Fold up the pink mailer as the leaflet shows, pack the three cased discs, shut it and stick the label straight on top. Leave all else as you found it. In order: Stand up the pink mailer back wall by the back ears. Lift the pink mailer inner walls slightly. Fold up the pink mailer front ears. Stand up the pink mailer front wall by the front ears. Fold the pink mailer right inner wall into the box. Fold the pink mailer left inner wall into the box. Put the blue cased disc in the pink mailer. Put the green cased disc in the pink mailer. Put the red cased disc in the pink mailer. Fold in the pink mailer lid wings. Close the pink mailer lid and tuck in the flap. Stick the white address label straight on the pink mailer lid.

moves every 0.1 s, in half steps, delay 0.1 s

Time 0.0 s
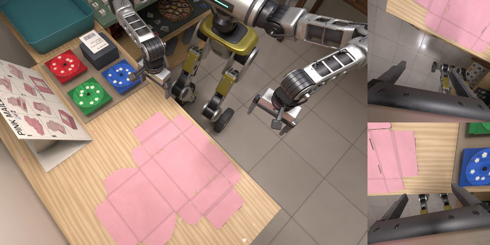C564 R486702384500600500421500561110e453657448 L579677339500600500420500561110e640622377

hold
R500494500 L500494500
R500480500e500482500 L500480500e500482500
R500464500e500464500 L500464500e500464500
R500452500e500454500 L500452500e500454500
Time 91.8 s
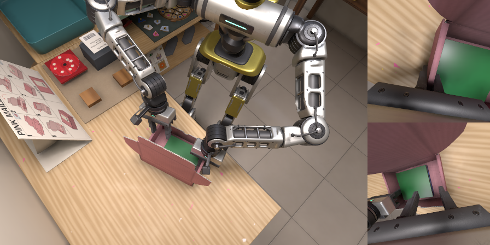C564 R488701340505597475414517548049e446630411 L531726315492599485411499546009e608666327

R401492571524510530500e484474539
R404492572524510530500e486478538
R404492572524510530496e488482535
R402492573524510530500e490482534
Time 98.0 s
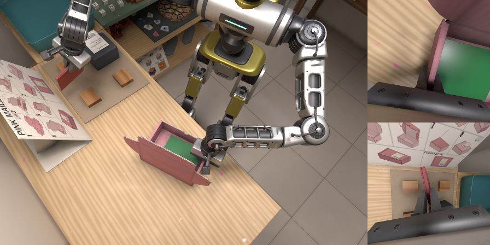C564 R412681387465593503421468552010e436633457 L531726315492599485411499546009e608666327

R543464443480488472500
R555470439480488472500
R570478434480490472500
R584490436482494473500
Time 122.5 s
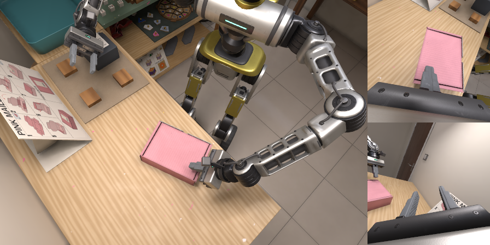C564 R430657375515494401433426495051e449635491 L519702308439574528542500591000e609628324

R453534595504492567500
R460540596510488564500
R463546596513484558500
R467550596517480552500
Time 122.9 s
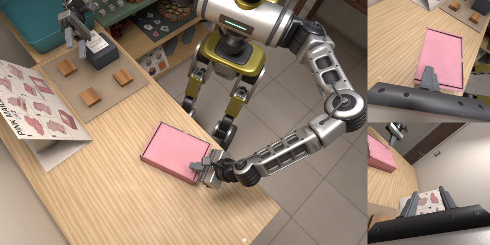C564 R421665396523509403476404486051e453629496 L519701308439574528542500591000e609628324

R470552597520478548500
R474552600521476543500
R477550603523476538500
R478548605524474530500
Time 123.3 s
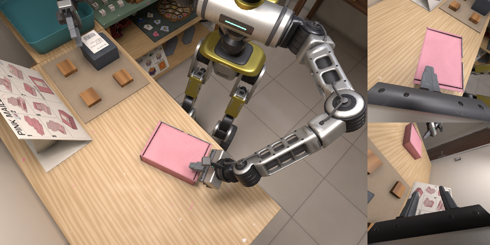C564 R415676417533532411511405470051e454627496 L519701308439574528542500591000e609628324

R479544606525474528500
R477540607527474522500
R478534609527474518500
R479528611526474516500
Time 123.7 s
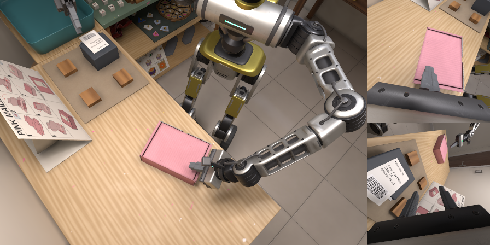C564 R410684441541554427534416457051e453627495 L519701308439574528542500591000e609628324

R477522612527474514500
R478534587520482508500
R483556546508492503500
R489554514
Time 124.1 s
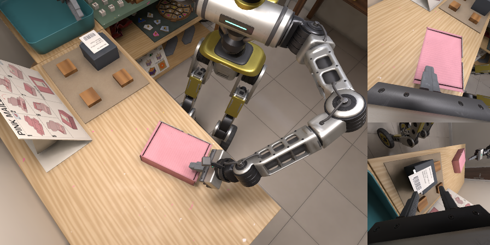C564 R406692459545566440545425452051e449632490 L519701308439574528542500591000e609628324

R494528501
hold
hold
hold
R500500500
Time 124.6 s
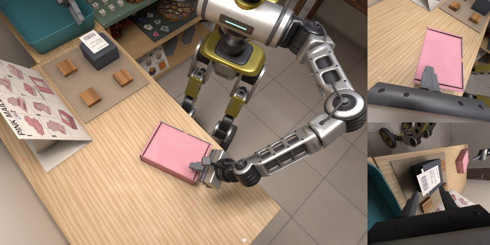C564 R405695459546566440545425452051e447634489 L519701308439574528542500591000e609628324

R504506496
R515532481503500501500
R526554467504498500497
R526552467
R519536475
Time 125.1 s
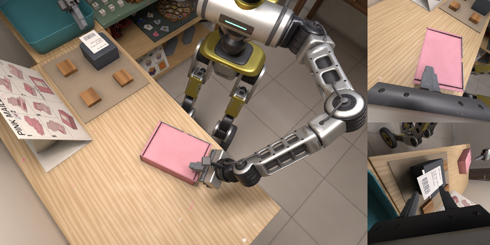C564 R409704454546567442546426451048e448633489 L519701308439574528542500591000e609628324

R510516488
hold
R500500500
R500500500500500500460
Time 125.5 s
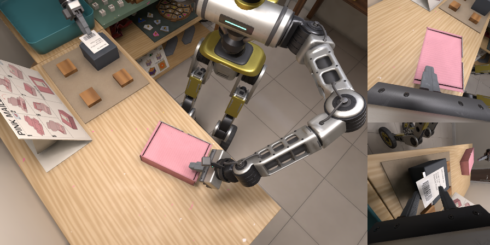C564 R411706452546567442546426451048e448633489 L519701308439574528542500591000e609628324

R500500500500500500460
R507500492497500499487
hold
R500500500500500500500
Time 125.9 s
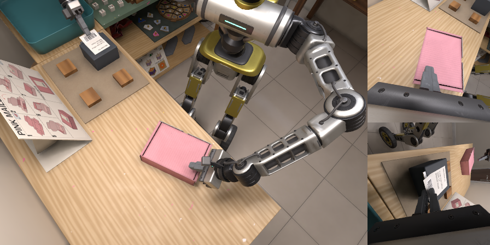C564 R411706452545567441546426451006e448633489 L519701308439574528542500591000e609628324

hold
R500500500
R501496497
R503492496
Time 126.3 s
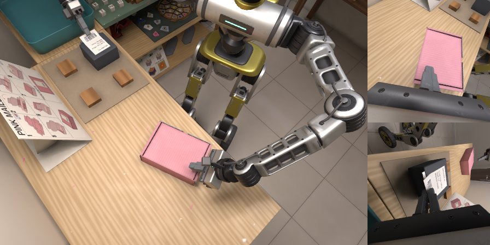C564 R411706452546567442546426451005e448633489 L519701308439574528542500591000e609628324

R503492496500500500495
R503488496
R504462496
R505432493
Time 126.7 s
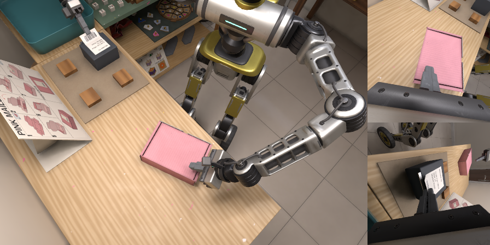C564 R412703451546567442546426451000e449630491 L519701308439574528542500591000e609628324

R512402488e534460532
R515400486e531462527
R509438491
hold
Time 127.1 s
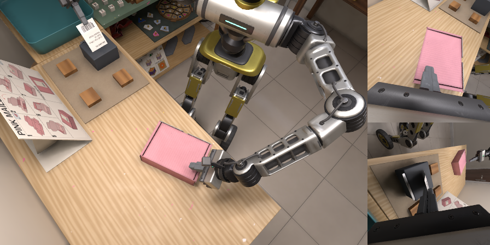C564 R414684449545567442546426451000e455623496 L519701308439574528542500591000e609628324

hold
hold
R482500460496516500500
R464500419490530498500
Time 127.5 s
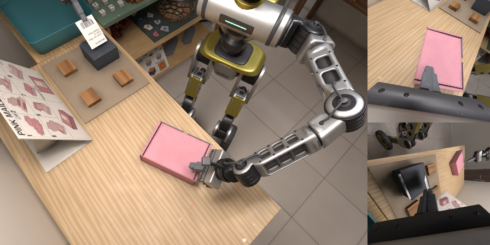C564 R414683448545567441545426450000e455623496 L519701308439574528542500591000e609628324

R456500403487536497500
R457498405488538499500
R457498405488538499500
R457498405488538499500
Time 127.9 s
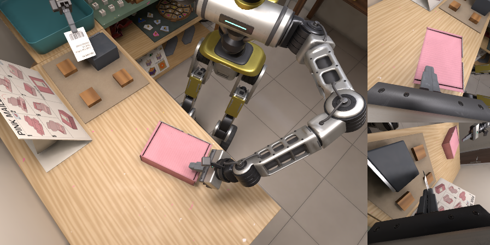C564 R405683428528561426531421447000e452626494 L519701308439574528542500591000e609628324

R457498405486538498500
R460498406487538500500
R470498403488538499500
R484498401488538499500
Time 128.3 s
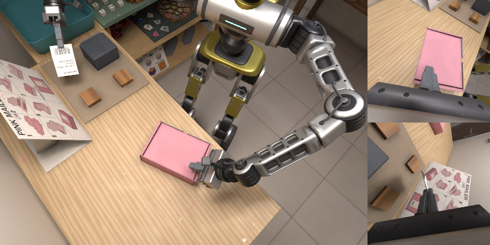C564 R396683408507553416515416448000e449629491 L519701308439574528542500591000e609628324

R510500399488538499500
R533502401490534498500
R557500412491528500500
R576500424493522499500
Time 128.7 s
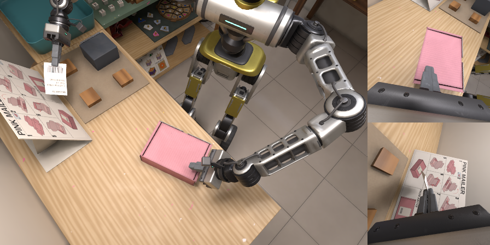C564 R402683385484546413500412453000e447630488 L519701308439574528542500591000e609628324

R588500439496516500500
R592502448496512500500
R593502449496510500500
R596502450496508500500
